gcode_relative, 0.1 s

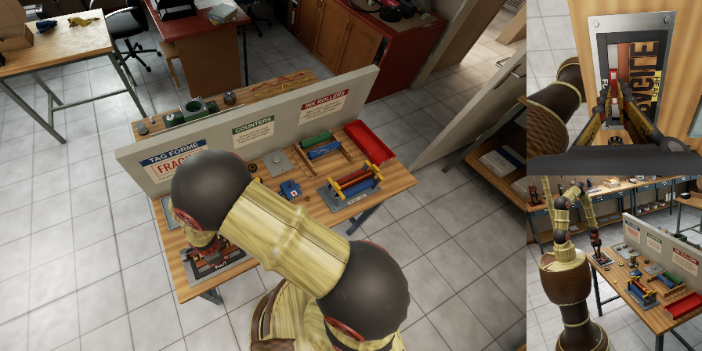R 277 344 44, -1 -1 -100, 93 36 -1, 11. Base. Camera 44 191 1000, 53 -5 -85, -9 -100 0

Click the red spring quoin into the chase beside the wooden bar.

G91 G1 X0.0 Y0.0 Z0.0 A0.0 B0.0 C0.0 S26.2
